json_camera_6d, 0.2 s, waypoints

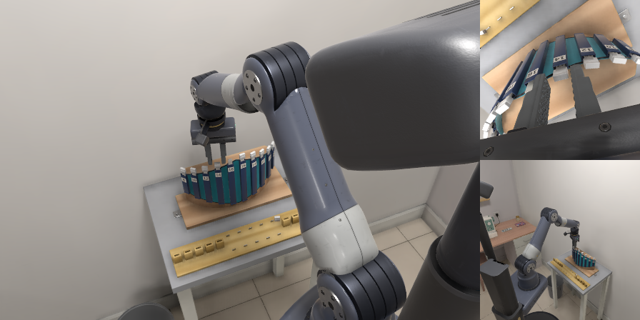R -63 -3 1117, 5 73 68, -100 8 -1, 25. Base. Camera 976, -4 -73 -68
{"arm": {"position": [-0.063, -0.003, 1.117], "rotation": [0.059, 0.678, -0.733, -0.997, 0.075, -0.010], "gripper": 0.025}, "base": [0.000, 0.000, 0.000]}

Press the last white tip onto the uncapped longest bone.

{"arm": {"position": [-0.045, -0.022, 1.094], "rotation": [0.066, 0.679, -0.731, -0.997, 0.078, -0.018], "gripper": 0.025}, "base": [0.000, 0.000, 0.000]}
